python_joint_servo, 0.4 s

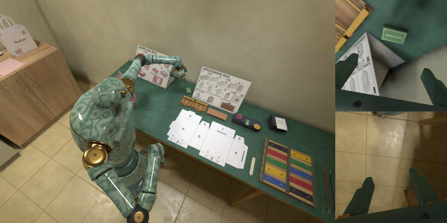R joints 81 42 -83 135 116 -118 130, 340 -142 125, 2 1 -100, 0 100 1, 58. L joints 90 91 -87 80 110 -68 19, 462 661 168, 44 9 -89, -22 98 -1, 104. Torso joints 305. Base. Camera 418 -491 1109, -5 62 -78, 99 13 3
right.servo_j([1.406, 0.740, -1.441, 2.353, 2.017, -2.051, 2.276])
right.gripper.move(0.058)
left.servo_j([1.567, 1.594, -1.519, 1.389, 1.917, -1.179, 0.336])
left.gripper.move(0.104)
torso.move(0.305)
base.move(0.000, 0.000, 0.000)

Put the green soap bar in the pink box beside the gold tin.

left.servo_j([1.409, 1.448, -1.601, 1.184, 1.946, -0.898, 0.154])
